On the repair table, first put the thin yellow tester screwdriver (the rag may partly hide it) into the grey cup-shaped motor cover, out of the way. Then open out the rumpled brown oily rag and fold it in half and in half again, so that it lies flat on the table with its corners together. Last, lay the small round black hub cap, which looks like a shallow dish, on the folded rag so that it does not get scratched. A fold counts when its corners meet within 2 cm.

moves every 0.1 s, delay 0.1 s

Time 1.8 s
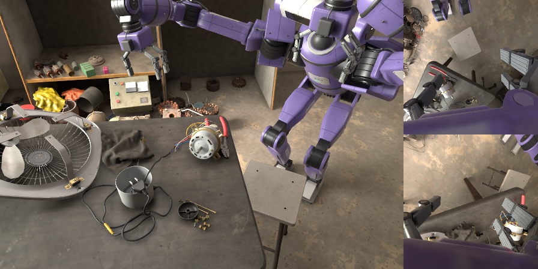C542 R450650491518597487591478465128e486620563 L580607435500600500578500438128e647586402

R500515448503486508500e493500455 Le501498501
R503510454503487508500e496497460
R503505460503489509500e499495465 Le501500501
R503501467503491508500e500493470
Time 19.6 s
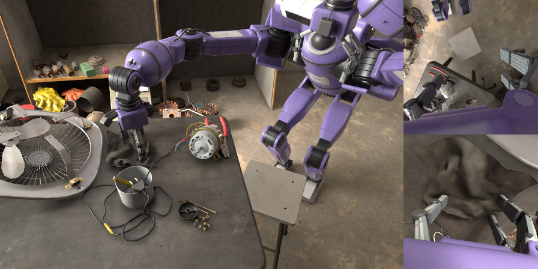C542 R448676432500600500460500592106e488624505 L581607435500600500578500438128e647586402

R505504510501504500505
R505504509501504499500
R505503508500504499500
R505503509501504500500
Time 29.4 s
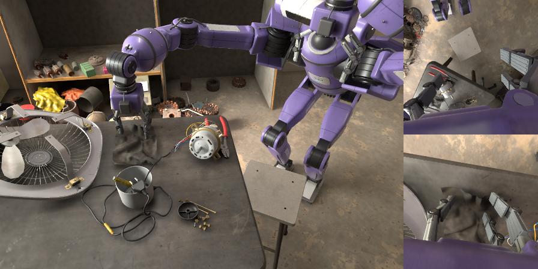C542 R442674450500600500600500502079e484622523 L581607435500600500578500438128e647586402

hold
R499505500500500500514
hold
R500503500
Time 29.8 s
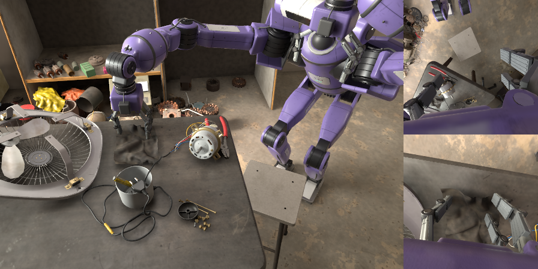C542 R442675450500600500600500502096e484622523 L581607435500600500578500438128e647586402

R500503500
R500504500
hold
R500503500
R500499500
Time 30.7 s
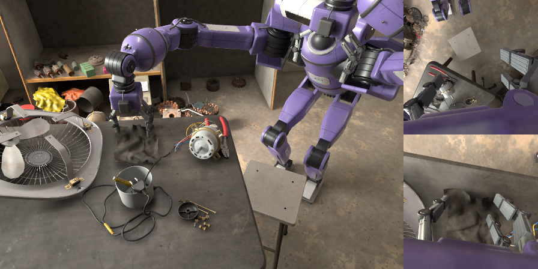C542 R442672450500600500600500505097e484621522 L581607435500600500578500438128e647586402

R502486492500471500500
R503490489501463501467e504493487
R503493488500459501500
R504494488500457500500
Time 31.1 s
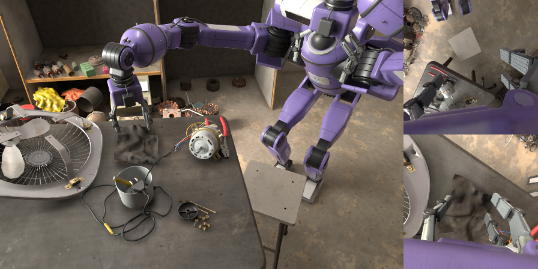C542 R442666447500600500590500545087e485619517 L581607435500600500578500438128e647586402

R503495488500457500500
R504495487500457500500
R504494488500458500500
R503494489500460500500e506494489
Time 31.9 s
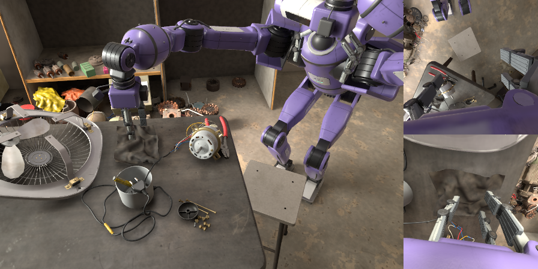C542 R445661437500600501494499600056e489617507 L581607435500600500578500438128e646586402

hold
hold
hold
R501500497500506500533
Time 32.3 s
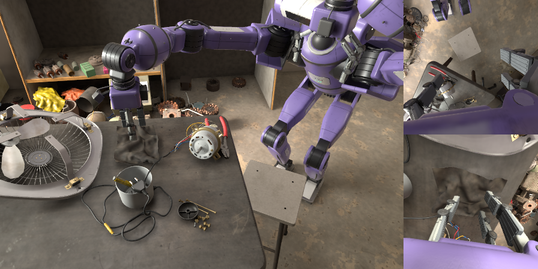C542 R445661436500600501487499599056e489617506 L581607435500600500578500438128e647586402

R501502493500512500500
R502505486500522500500
R503507481500530500500
R504508478500534500500
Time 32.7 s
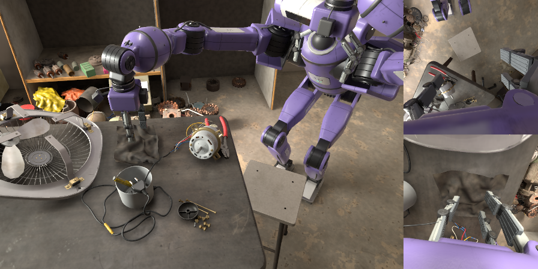C542 R446662433500600501506499600056e491618502 L581607435500600500578500438128e647586402

R503510479500534501500
R502514484500527501500
R501518490499517500500
R500520495499508500500
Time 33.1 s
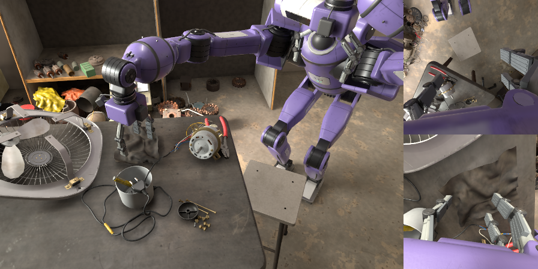C542 R447667425500600501551499586089e495620492 L581607435500600500578500438128e647586402

R500519499
R500514500e496503503
R500509500500500500508
R500504500
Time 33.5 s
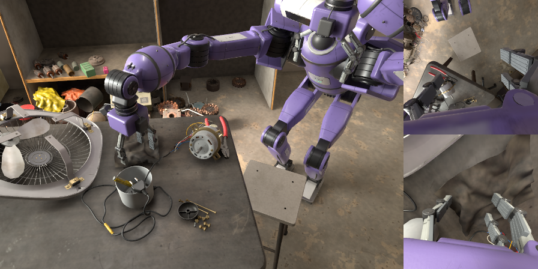C542 R447675424500600500557500582089e494624493 L581607435500600500578500438128e647586402

R500505500
R500505500
R500504501500500500507
hold
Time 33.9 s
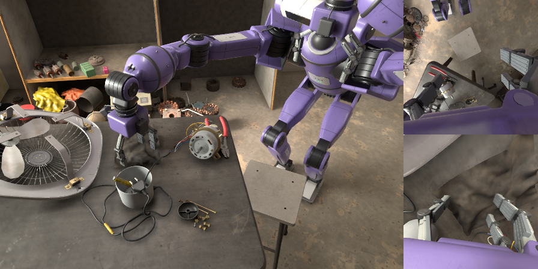C542 R447675424500600500557500582097e494624493 L581607435500600500578500438128e647586402

R500503500
R500503500
R500504501500499500508
hold
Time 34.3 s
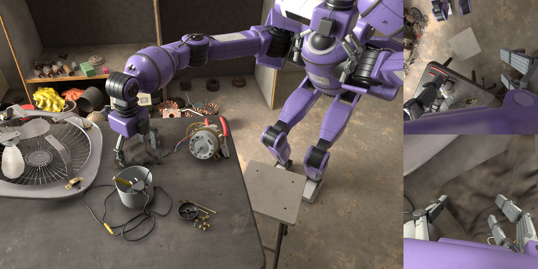C542 R448676424500600500557500582104e494624494 L581607435500600500578500438128e647586402

R500503500500500500500
R500503500
hold
R500504500
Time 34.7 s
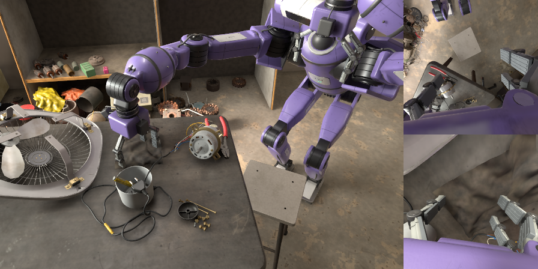C542 R448676424500600500557500582113e493624494 L581607435500600500578500438128e647586402

R500503500
R500500500
R500496500
R500488501500498500500
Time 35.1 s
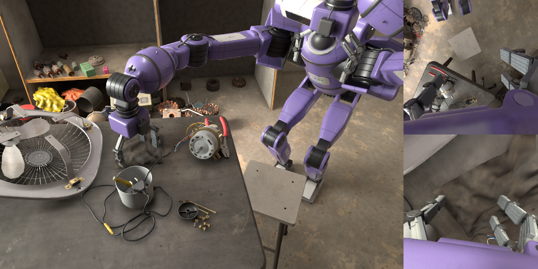C542 R448676424500600500557500582113e493624494 L581607435500600500578500438128e647586402

R500481503500494500490
R499480506500487500490
R498483509500480500460
R498485512500472500460
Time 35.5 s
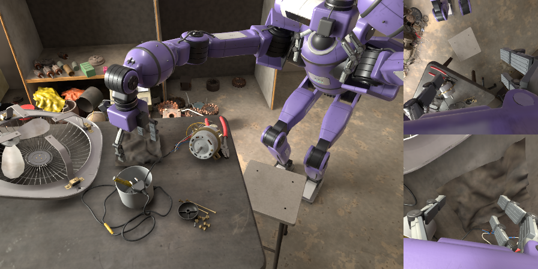C542 R448670425500600500548500588112e493621495 L581607435500600500578500438128e647586402

R498488514500467500460
R498491514500468500460
R498494512500472500460e495495513
R499496508500480500472e497495509
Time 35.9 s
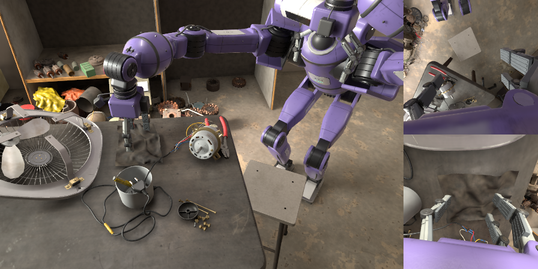C542 R447664431500600500505500600084e491619501 L581607435500600500578500438128e647586402

R499496505500487500500
R500499503
hold
hold
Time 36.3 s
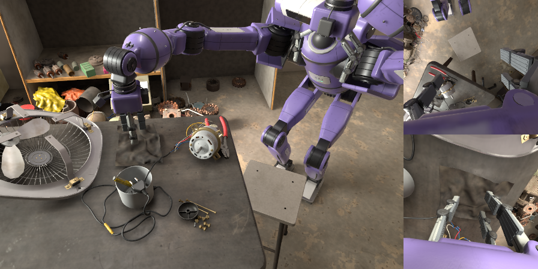C542 R446663434500600500483500598056e490618504 L581607435500600500578500438128e647586402

hold
R500500501500505500520
R499501504500512500500
R498502508500523500500
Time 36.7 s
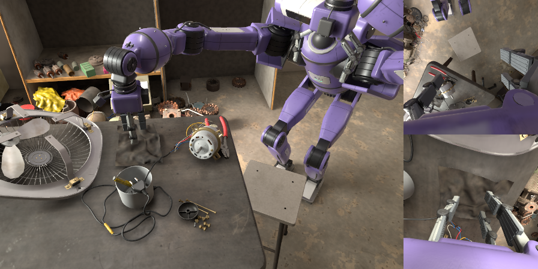C542 R446663434500600500488500599056e490618504 L581607435500600500578500438128e647586402

R498502510500532500500
R498502513500538499500e495499514
R498502514500541499500e495498515
R497502514500543500500e495500515
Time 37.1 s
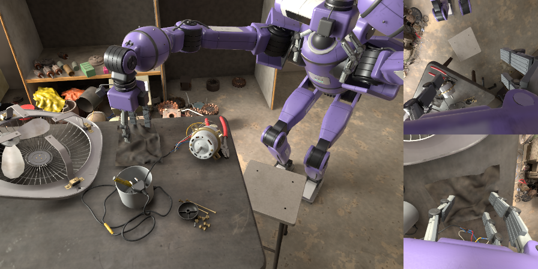C542 R445664439500600500537500593076e488618509 L581607435500600500578500438128e647586402

R498502514500544500500e495501515
R499502514500544500500e496499516
R498503514500543500500
R498503514500542499500
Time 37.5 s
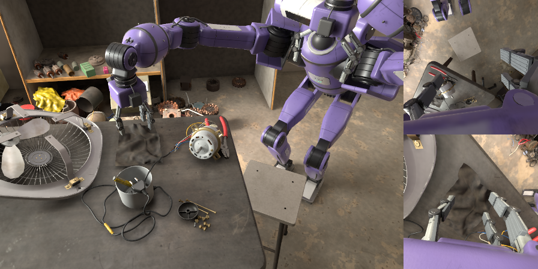C542 R445665445500600500586500551076e486618516 L581607435500600500578500438128e647586402

R498505514500540499500
R498508511500533500500
R499512507500524500500
R499516504500514500500e498503506
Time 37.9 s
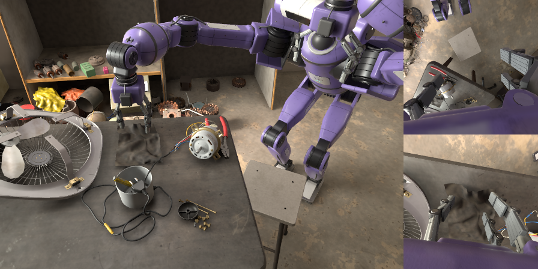C542 R444668450500600500600500499076e484620523 L581607435500600500578500438128e647586402

R500518502e498504503
R500514500500501500500e499502501
R500509500500500500510e499503500
R500504500e499502499
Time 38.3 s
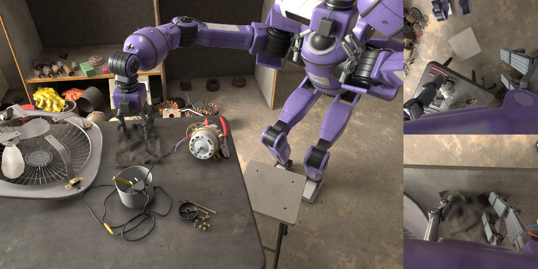C542 R444674451500600500599500490076e484621525 L581607435500600500578500438128e647586402

R500505500
R501505500
R501506500500500500518
hold
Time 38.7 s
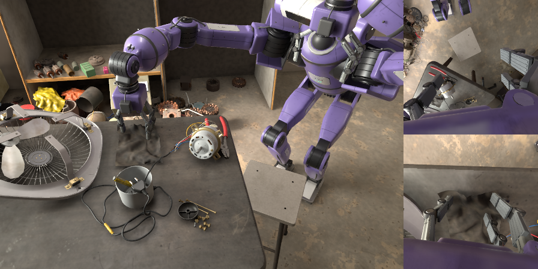C542 R444675451500600500599500490089e483621525 L581607435500600500578500438128e647586402

R501503500
R501503500
R501504500500500500510
R501505500
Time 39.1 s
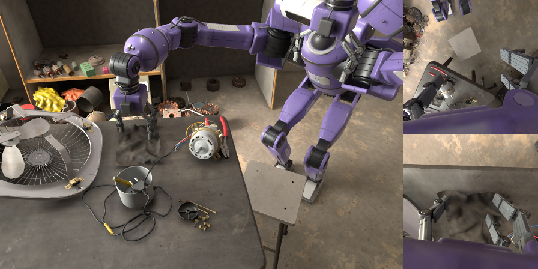C542 R444675451500600500599500490098e483622525 L581607435500600500578500438128e647586402

R501504500
R501503500
R501504500
hold
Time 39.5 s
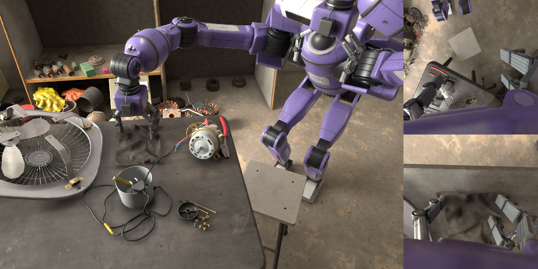C542 R445676451500600499599500489107e483622526 L581607435500600500578500438128e647586402

R500503500
R500500500
R501495500501499500500
R501487499500496500500
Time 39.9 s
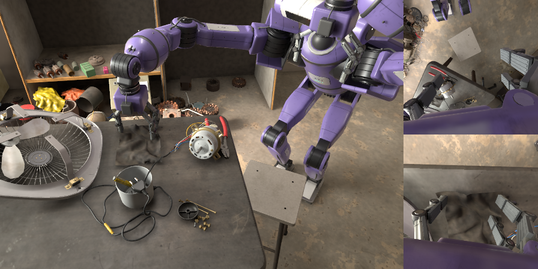C542 R445676451500600500599500490106e483622525 L581607435500600500578500438128e647586402

R501481497500492500490
R501482495500484500460
R501487492500475500460
R502492490500467500460
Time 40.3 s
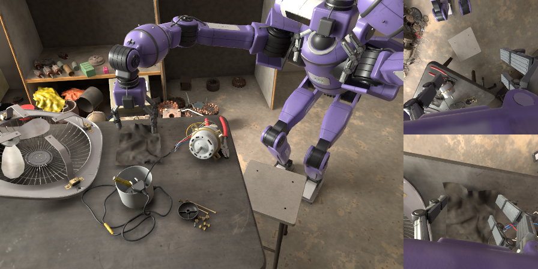C542 R445669449500600500600500508106e484620523 L581607435500600500578500438128e647586402

R502496488500462500460e503497487
R502497488500460500470e503497486
R503497487500459500500e504498488
R503498488500459500500
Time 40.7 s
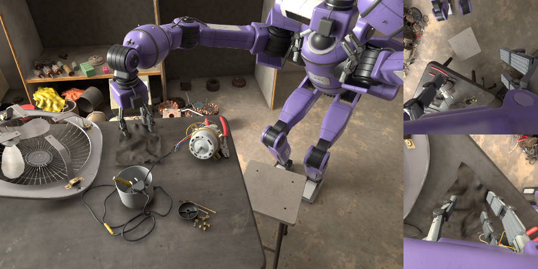C542 R446666444501600500579499561066e485619518 L581607435500600500578500438128e647586402

R502498488500460501500
R502497488500460501500
R503497488500460500500
R503498489500463500500
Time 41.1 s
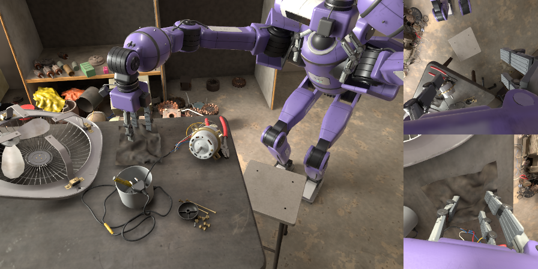C542 R447665439500600500529500596057e487619512 L581607435500600500578500438128e647586402

R502499490500468500500e504497489
R501499493500476500500
R501498495500485500500
R500499498500493500500
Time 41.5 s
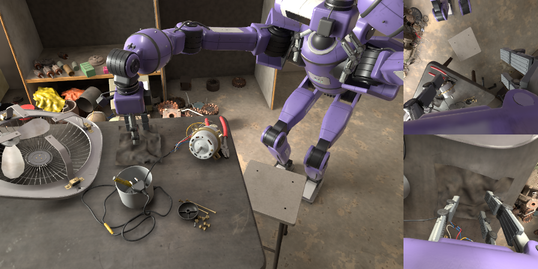C542 R448665435500600500487500599057e488619507 L581607435500600500578500438128e647586402

hold
R500500500
hold
hold
R500503500
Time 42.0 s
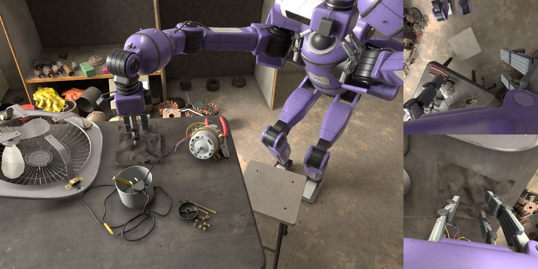C542 R448664435500600500483500599057e489619507 L581607435500600500578500438128e647586402

R499506500
R499510500
R499514500
R499517501
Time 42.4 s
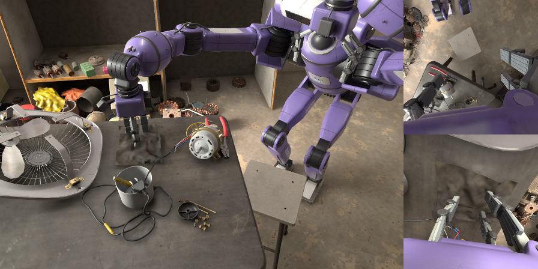C542 R448668435500600500483500599057e488620507 L581607435500600500578500438128e647586402

R499516501
R499512500
R499507500500500500490
R500504499
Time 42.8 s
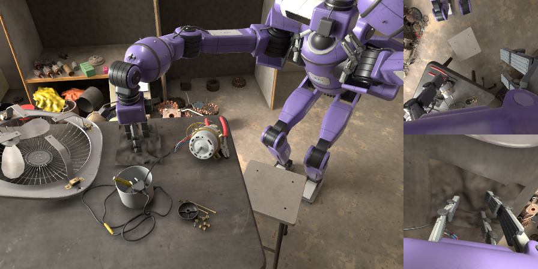C542 R447673435500600500483500599057e487623508 L581607435500600500578500438128e647586402

hold
R500504498500500500500
R500504497500500500490
R500504497500500500493
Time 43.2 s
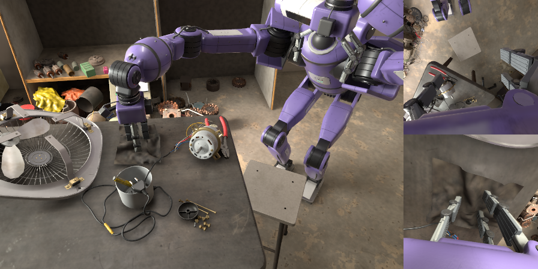C542 R448673435500600500483500599046e487623508 L581607436500600500578500438128e647586402

hold
R500504498
R500504497500500500490
R500504497500500500490
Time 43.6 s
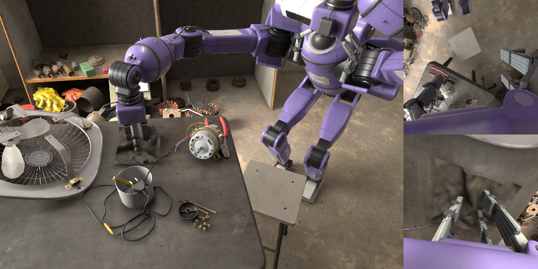C542 R448673434500600500483500599038e488623507 L581607436500600500578500438128e647586402

R500504497
hold
R500503497500500500493
R500503497
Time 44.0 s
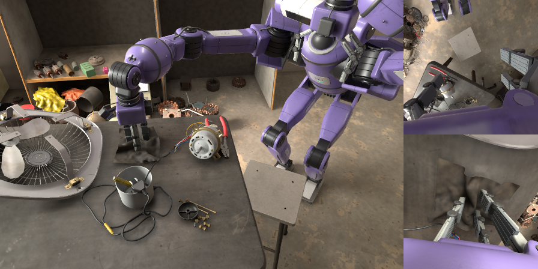C542 R448673433500600500483500599028e488623506 L581607436500600500578500438128e647586402

R500503497
hold
R500503497500500500492
R500503497
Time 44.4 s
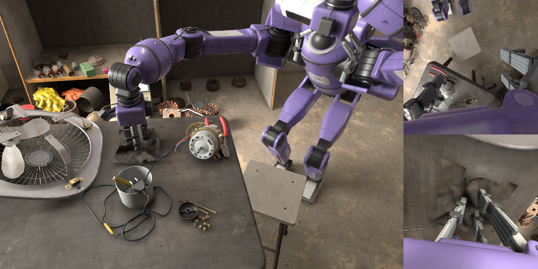C542 R448673433500600500484500599021e488623505 L581607436500600500578500438128e647586402

R500503497
hold
R500503497500500500494
R500503497
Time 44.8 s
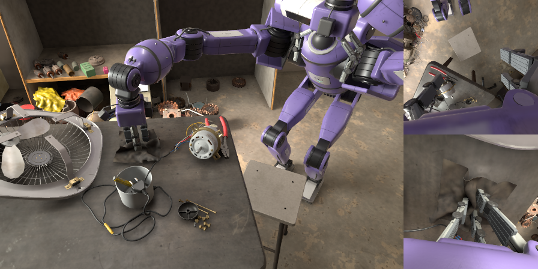C542 R448673432500600501484499599013e489623504 L581607436500600500578500438128e647586402

R500503497500500500497
hold
R500502498500500500507
R500502498
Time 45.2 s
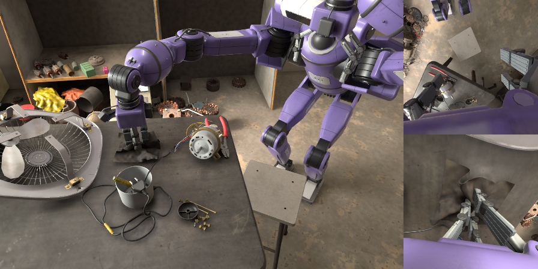C542 R448674431500600501484499599002e489624503 L581607435500600500578500438128e647586402

R501502497
R501502497
R500503498
R500503498
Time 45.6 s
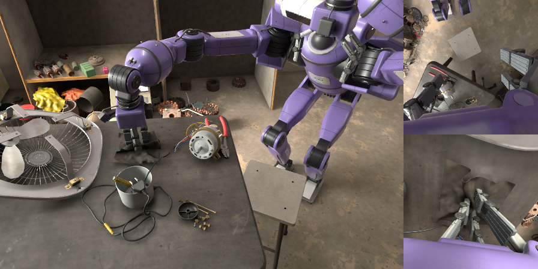C542 R448674430500600501484499599008e489624502 L581607435500600500578500438128e647586402

R501503497
hold
R500502497
R500499499498500500500
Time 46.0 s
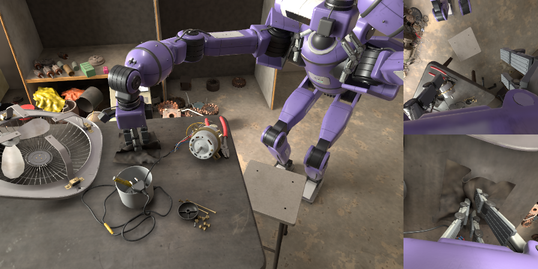C542 R448674430500600501484499599008e490624502 L581607436500600500578500438128e647586402

R499493502497500500500
R497484507495501499500
R496475509493502499500e494487521
R495472510491503499500
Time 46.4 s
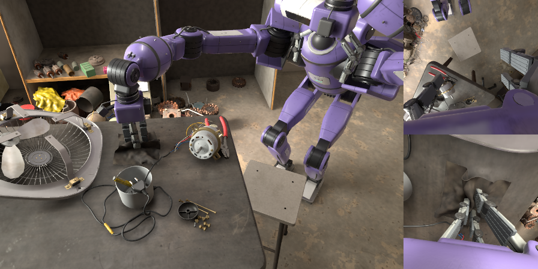C542 R447669431501600495485505599008e488623505 L581607435500600500578500438128e647586402

R496472510488503498500
R497477506484502497500
R498482502480501497500
R499485498476500497500
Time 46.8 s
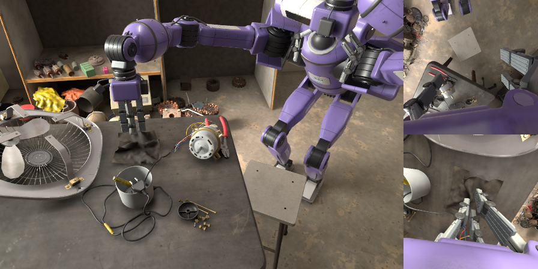C542 R446658434503597475489525596008e485619519 L581607435500600500578500438128e647586402

R500487496473500496500
R501490496472500496500
R501494496472499496500
R500499497472499496500
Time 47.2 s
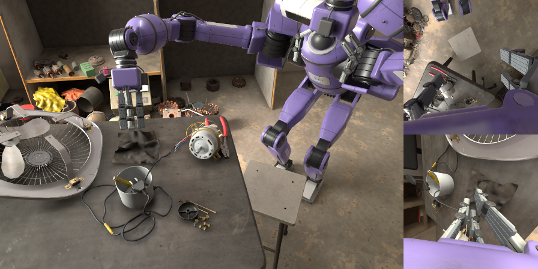C542 R446653433507579440491561579008e482623539 L581607435500600500578500438128e647586402

R500504497473500496500
R500506498474500497500e503508531
R500507499477500497500
R499506499483500498500
